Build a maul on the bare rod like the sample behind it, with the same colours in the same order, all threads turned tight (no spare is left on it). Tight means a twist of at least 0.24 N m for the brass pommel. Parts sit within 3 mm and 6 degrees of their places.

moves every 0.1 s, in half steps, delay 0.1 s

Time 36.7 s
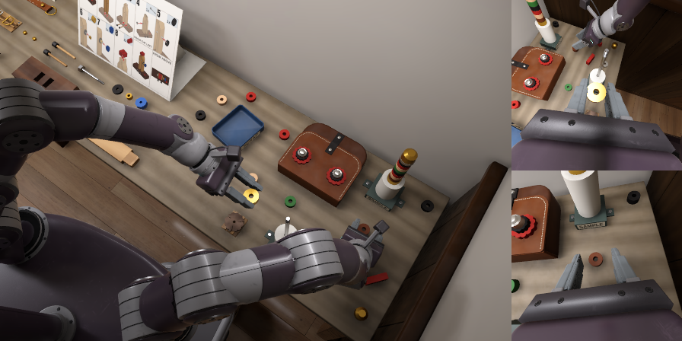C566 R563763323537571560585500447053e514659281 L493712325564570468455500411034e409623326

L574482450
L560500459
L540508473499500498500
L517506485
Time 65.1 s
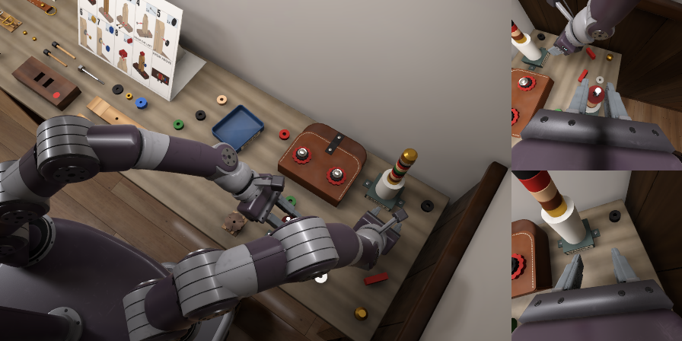C566 R575759328548570553574501432053e512660286 L512723312564568464451500413030e422641321

L495554498
L497538499500500500522
L497520499
hold
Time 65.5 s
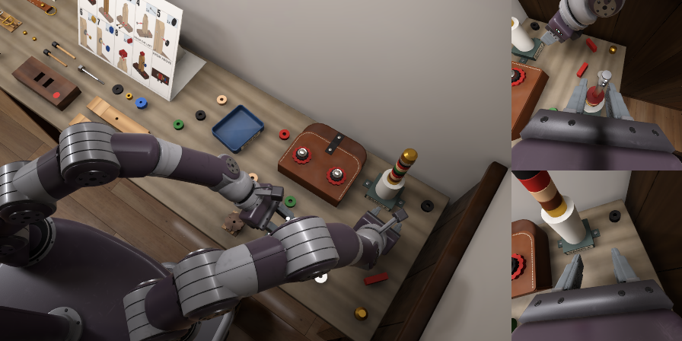C566 R575759328548570553574501432053e512660286 L512736312564568463451500413051e426647323

hold
hold
hold
R519500507502506499500 L478490510
R543502518501512497500 L459482521
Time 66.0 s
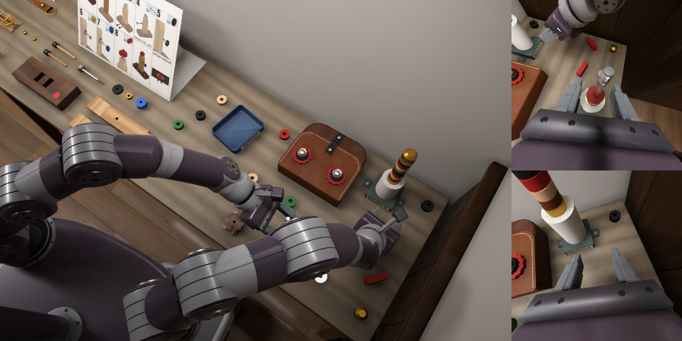C566 R575759328548570553574501432053e512660286 L512736312564568464451500413052e427648323

R564506528501518497500 L447480538
R581508533501524497500 L449492552500498500500
R588510534501526497500 L477528559501492502500
R588508534501526497500 L511562561501486502500
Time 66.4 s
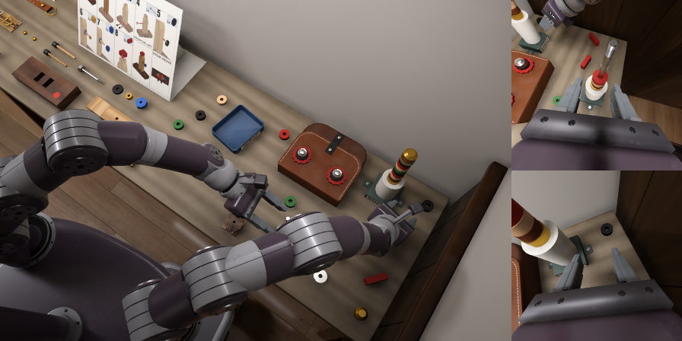C566 R589761334555569547565500424053e515668290 L502734320564568464451500413052e421643327

R573506526501522497500 L527578563501484502500
R552502518501516497500 L528578562501486502500
R531496510501510497500 L526574561502486499500
R513496505 L524568557502484499500
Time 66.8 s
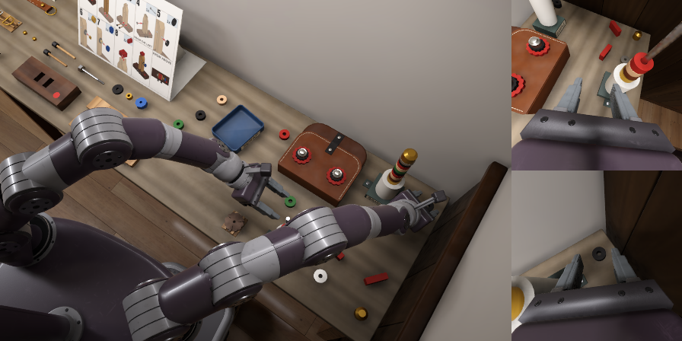C566 R604763340562568539552501415053e519679296 L507749334566569471460499408052e427656334

L519556546502486499500
L512538532502490499500
L507522519
L502508510
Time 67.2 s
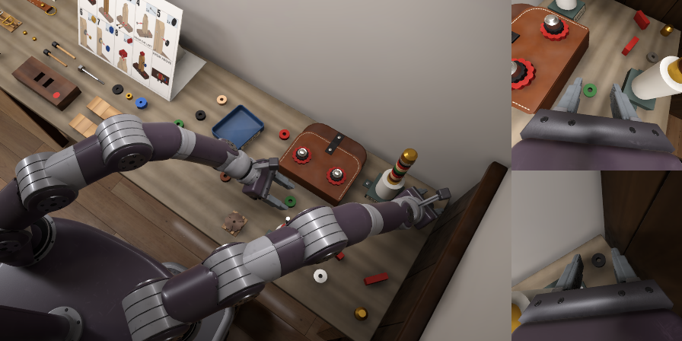C566 R607763341563568538551500414053e520681297 L512762344568569477468500405052e431668339

L499502503500498500500
R495496498
L497498499
hold
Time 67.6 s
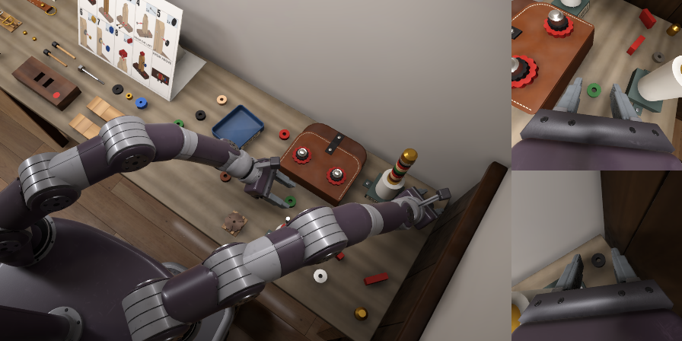C566 R607763341563568538551500414053e520681297 L512763345569569478470500405052e431670339

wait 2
R493496499
hold
R493498499
R493498499
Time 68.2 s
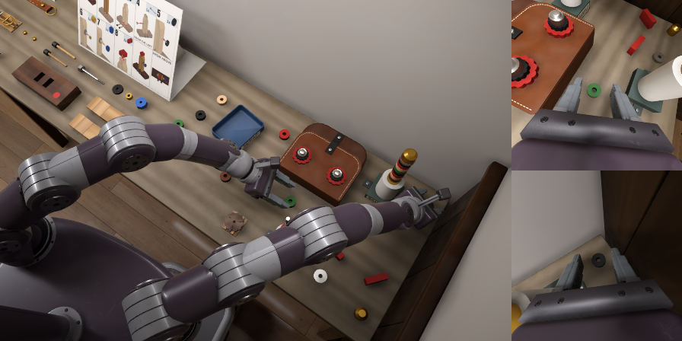C566 R607763341563568538551500414053e520681297 L512763345569569478470500405052e431670339

hold
hold
R503512503
R510526508
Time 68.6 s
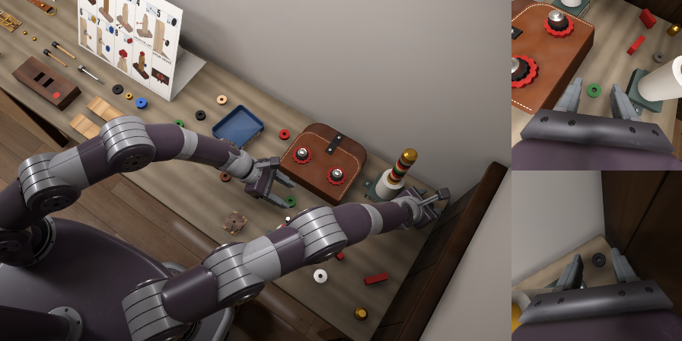C566 R607763341563568538551500414053e520681297 L512763345569569478470500405052e431670339

R513536509
R510536508
R507534506
R501520502 Le500504500
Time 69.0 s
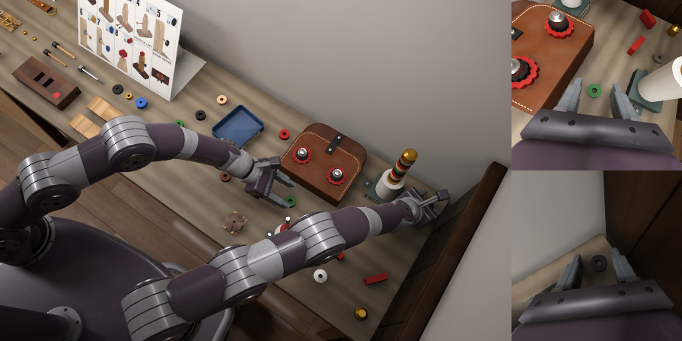C566 R609772343563567538551500414053e520691297 L512764345569569478470500405052e432670339

R500498500
R499498498500502500500
R497502497500502500460
R497496497500500500460
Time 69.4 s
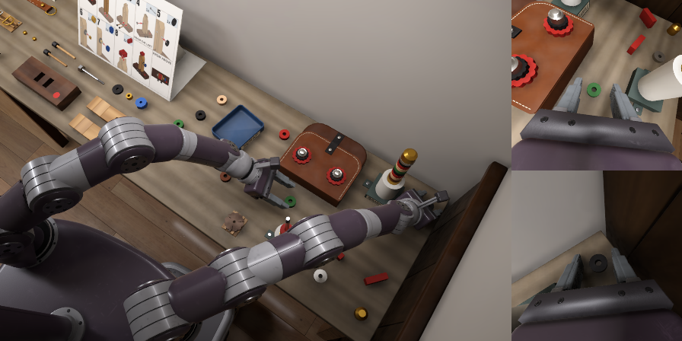C566 R610773343563568538551500414053e520696297 L512763345569569478470500405052e431671339

R495496498500500500460
R495496498500500500490
R495496498500500500490
R495496498500500500490
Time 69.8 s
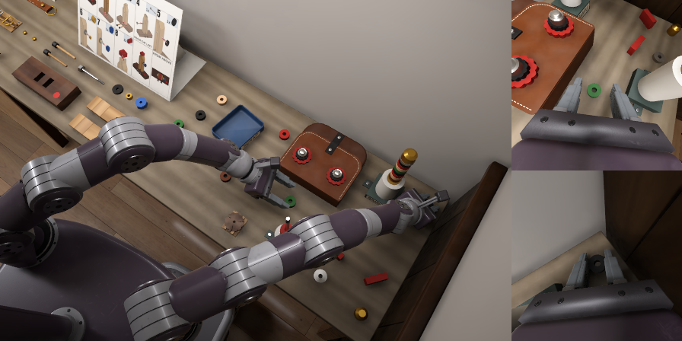C566 R610773344563568537551501414030e520695298 L512763345569569478470500405052e431671339

hold
hold
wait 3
R494472496
R491448495
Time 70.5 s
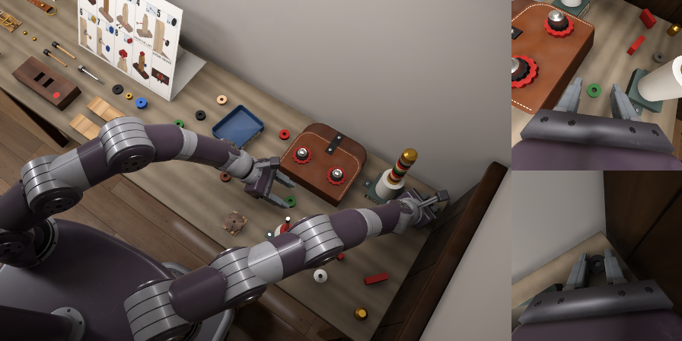C566 R610773344563568537551501414030e520695298 L512763345569569478470500405052e431671339

R479434492500496500500
R465434490498492501500
R455434488500488500500
R433434483500482500500
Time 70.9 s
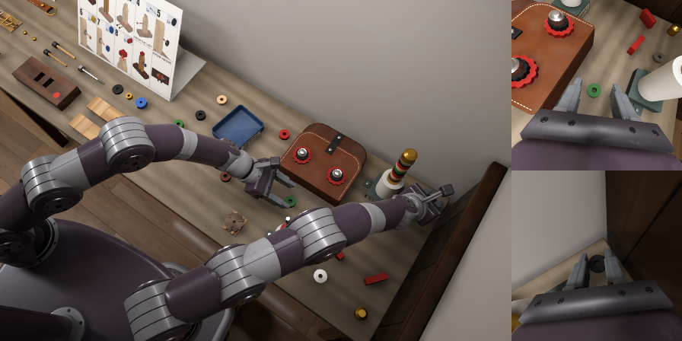C566 R607761343562568539553500415030e519681297 L512763345569569478470500405052e431671339

R410432477500476500500
R401430475500472500500
R401432477501472502500
R402434479499472503500
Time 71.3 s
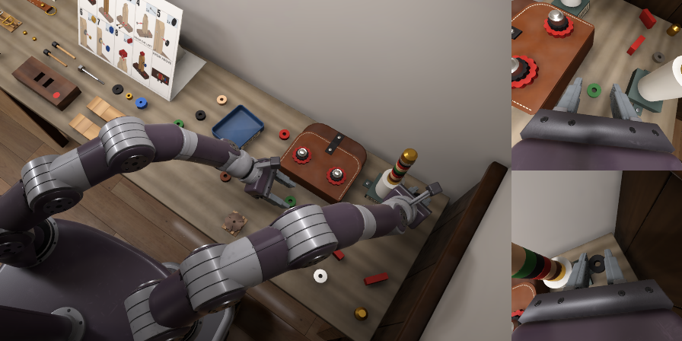C566 R592746339556567548565500424030e511661291 L512763345569569478470500405052e431671339

R403434481499470503500
R405434480499470503500
R404432478501470502500
R404432478501470502500
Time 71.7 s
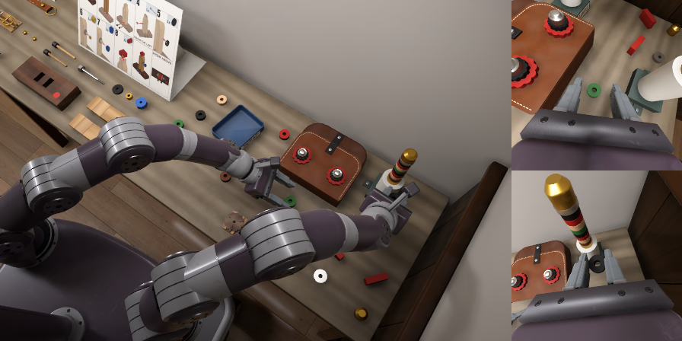C566 R572732334545568558579500439030e500643283 L512764345569569478470500405052e431671339

R406432477498470501500
R407432479498470501500
R404432478501472502500
R401436477501472502500
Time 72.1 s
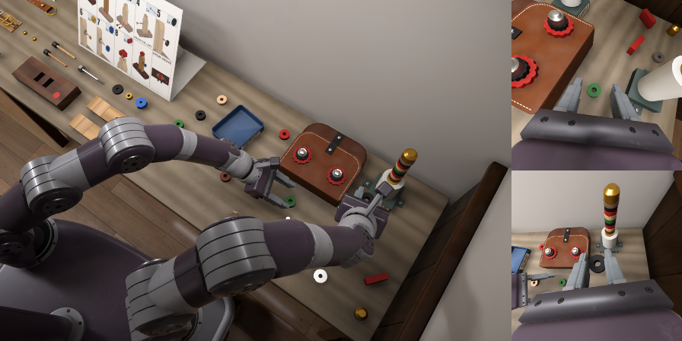C566 R555719330534568566589499455030e486629276 L512763345569569478470500405052e431671339

R398446474499472503500
R393462472499474503500
R391480473499480503500
R395500473499488503500
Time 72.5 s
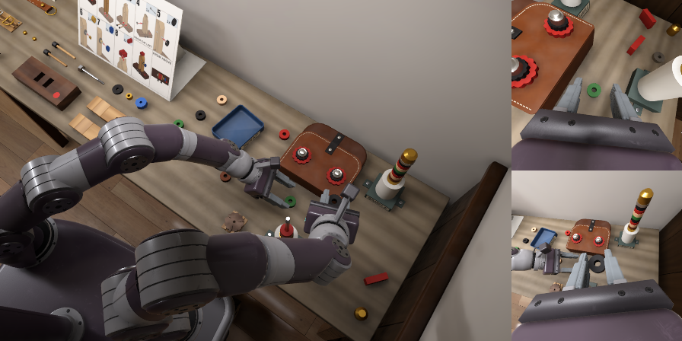C566 R531706324519567571597500475030e469621270 L512763345569569478470500405052e431671339

R404514474
R426520479
R449520486e483494497
R474512492
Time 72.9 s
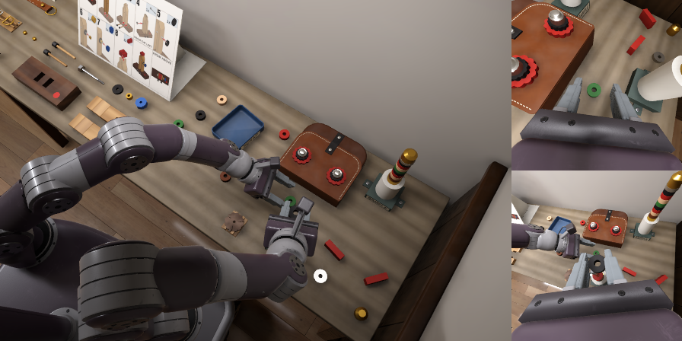C566 R511708319515568572598500479030e456619266 L512763345569569478470500405052e431671339

hold
hold
hold
R496500500
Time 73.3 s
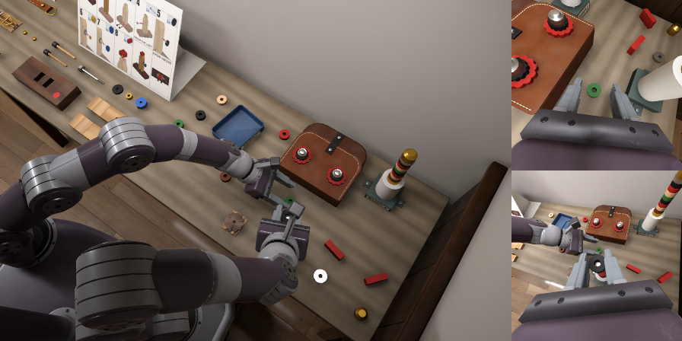C566 R509710318514568572598501480030e456618266 L512764345569569478470500405052e431671339

R496502500
R497504499
R497506499
R497508499
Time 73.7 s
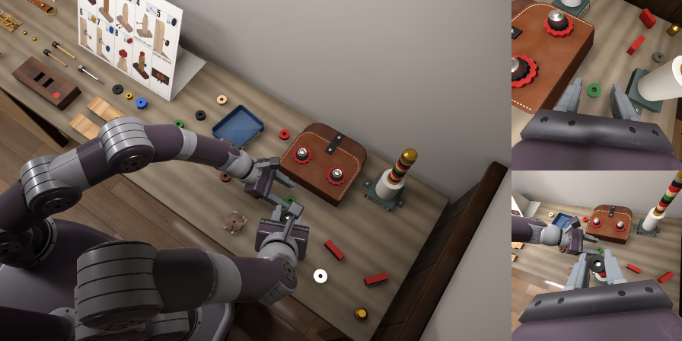C566 R508710318514568572598501480030e456618267 L512763345569569478470500405052e431671339

R497508499
hold
hold
hold
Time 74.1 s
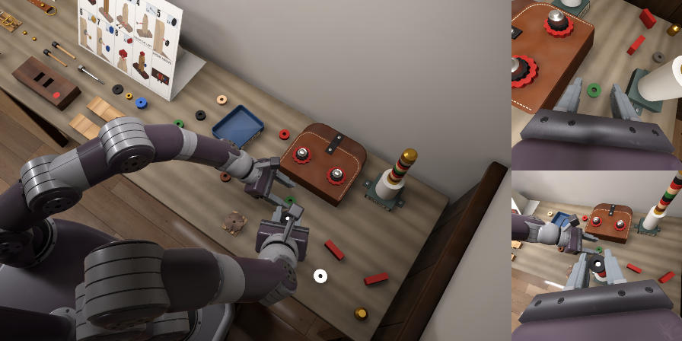C566 R509712318514568572598501480030e458619267 L512764345569569478470500405052e431671339

R496524500 L507518497
R496552500 L517538494
R497572499 L515546495
R497580497 L509540496
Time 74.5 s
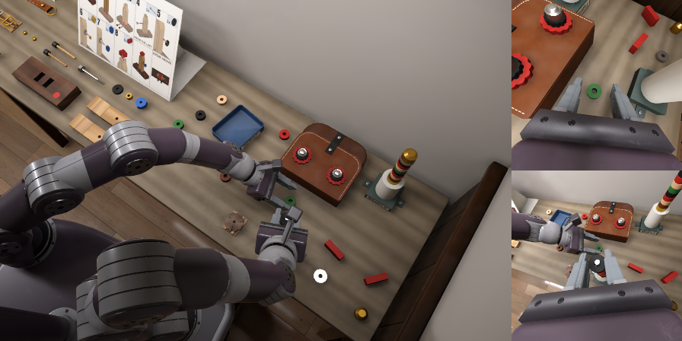C566 R508717318515568572598501480030e463621268 L514768344569569478470500405052e433675339

R495568498 L501522497
R494546496e546528510
R494522496
L497498499
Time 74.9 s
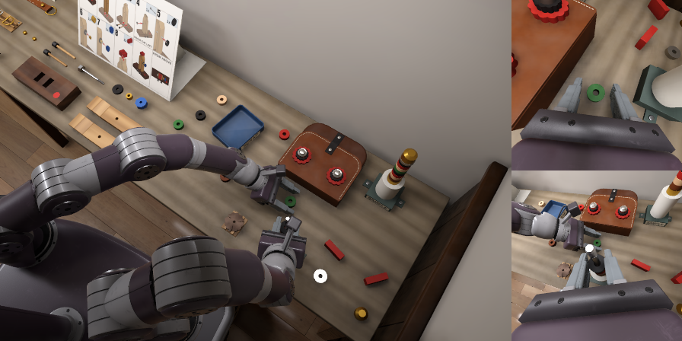C566 R509732318515568572598501480029e475628270 L516773344569569478470500405052e434681339

hold
R496500500 L499498498500500500460
L497496499500500500460
L497496499500500500460
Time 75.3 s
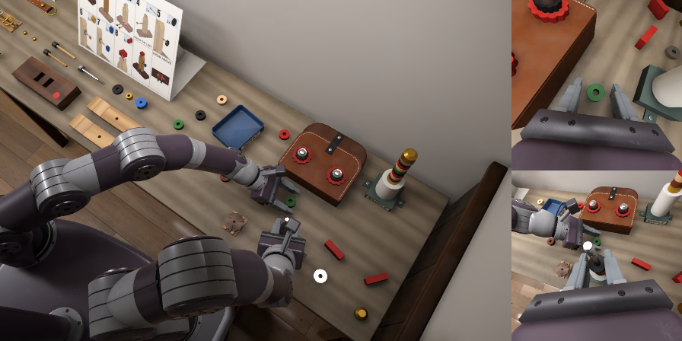C566 R508733318515568572598500479029e476629270 L516774344569569478470500405041e434681339

L497498499
R497500499500500500523
hold
hold
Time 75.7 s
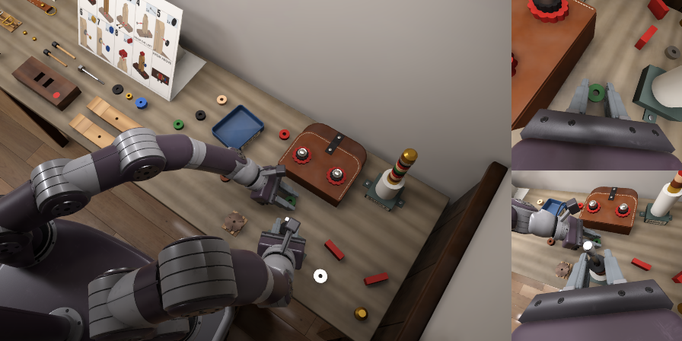C566 R508733318515568572598500479029e476629270 L516774344569569478470500405030e434681339

hold
hold
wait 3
R500498500
hold
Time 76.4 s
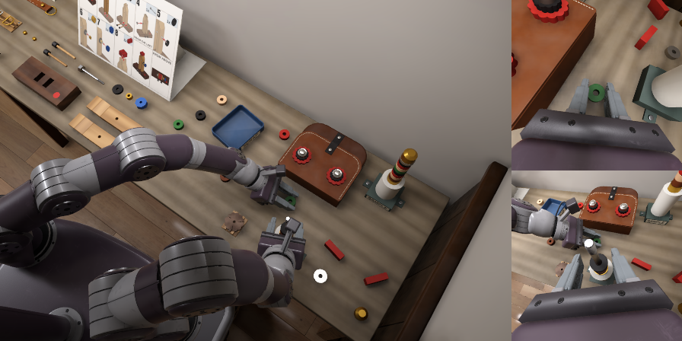C566 R508733318515568572598500479052e476629270 L516773344569569478470500405030e434681339

hold
hold
R493496479 L497474499
R489498457 L497446499
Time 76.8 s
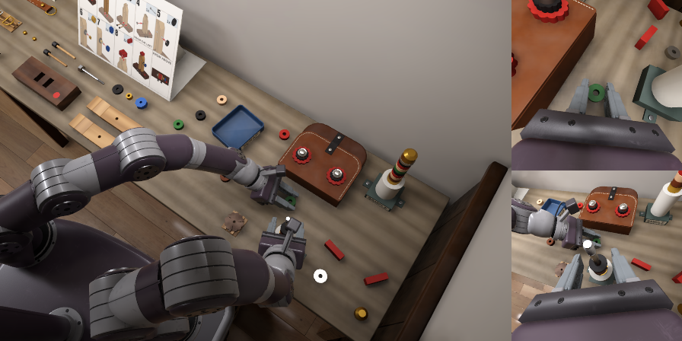C566 R509733317515568572598500479052e477629271 L516773344568569478470499405030e434681339

R490508436 L496422491500502500500
R499520426498504501500 L494406483500506500500
R521544440496510502500 L495396476500508500500
R543566460494516501503 L493394470500510500500
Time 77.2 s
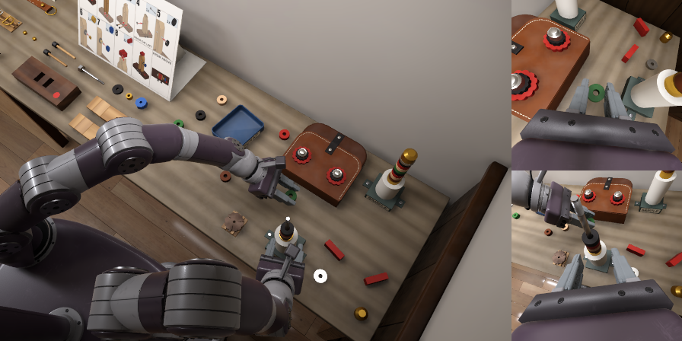C566 R509736304516568572597501477052e478630264 L515755342568569477468500405030e432668337

R555578470492520502500 L493396466500512500500
R555578470492522502500 L492396464500514500500
R553576471494522501500 L492394464500514500500
R549570473494520501500 L490394463498512501500
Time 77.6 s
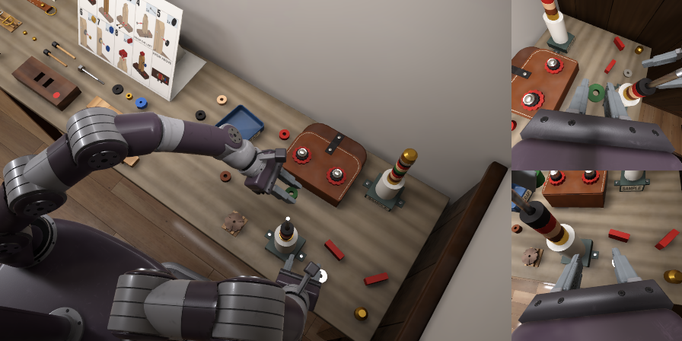C566 R521753298525571566593501464055e492642260 L514733335567569471460501408030e426652333

R538554478496516500500 L491394460498512501500
R526538484496512500500 L491400456500512500500
R516522491497508499500 L488428440501510502500
R506510495 L487458424500506500500
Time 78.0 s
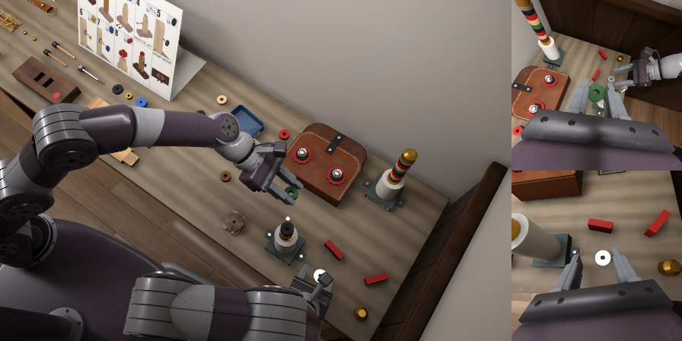C566 R529764294530573561589501455055e499653259 L513712326564569466452500412030e418640327

R501502497 L488486431500504500500
L490504450
L495506474
hold
